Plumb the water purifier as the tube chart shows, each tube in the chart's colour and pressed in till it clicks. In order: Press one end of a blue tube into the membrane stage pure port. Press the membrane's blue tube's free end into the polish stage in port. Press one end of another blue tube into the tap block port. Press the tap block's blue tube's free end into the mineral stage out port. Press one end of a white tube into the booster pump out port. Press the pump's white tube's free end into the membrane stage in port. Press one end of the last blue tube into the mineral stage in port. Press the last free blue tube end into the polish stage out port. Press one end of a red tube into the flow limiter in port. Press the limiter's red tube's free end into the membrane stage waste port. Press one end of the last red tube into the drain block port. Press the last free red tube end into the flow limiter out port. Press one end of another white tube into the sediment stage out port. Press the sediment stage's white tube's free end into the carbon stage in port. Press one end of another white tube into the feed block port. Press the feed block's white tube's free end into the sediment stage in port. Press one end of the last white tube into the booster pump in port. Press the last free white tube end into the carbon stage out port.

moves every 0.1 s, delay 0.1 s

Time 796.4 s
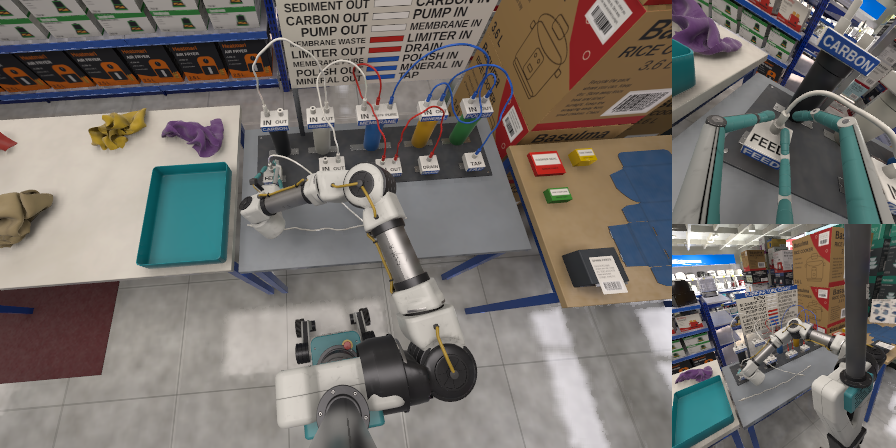C568 R437720394488539591599504512027t500477699i518511699m487510698e515634325

R505481462499500499500m486504502
R506474449497499497500
R507468440493498495500m504498499
R507466437491497492500m508497499
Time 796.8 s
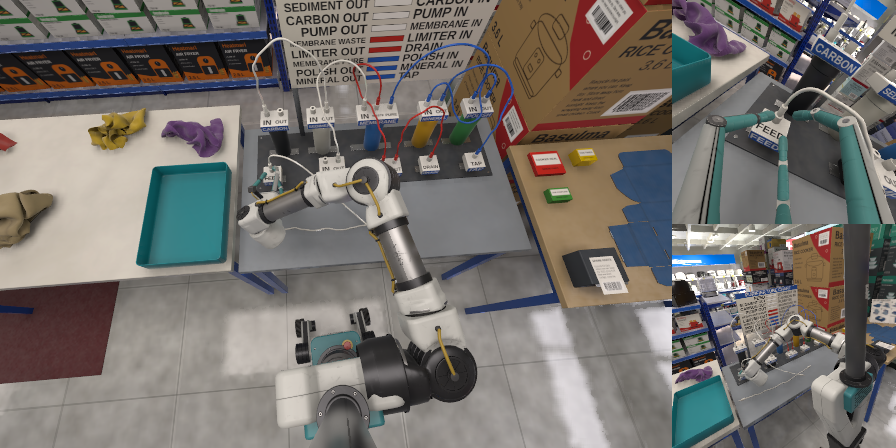C568 R439714381487541591599503513037t500477699i519511699m472514701e517629325

R507466439489497491500e508462491
R506469442489497491500
R504476455491498493500
R502485473
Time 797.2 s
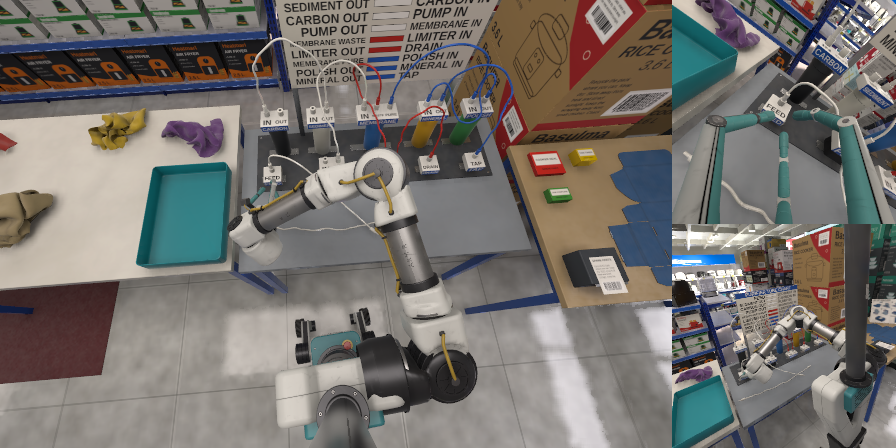C568 R441704362488552585599496516032t500477699i519511699m480511700e519616322

hold
R500498496499500499500
R499499498
hold
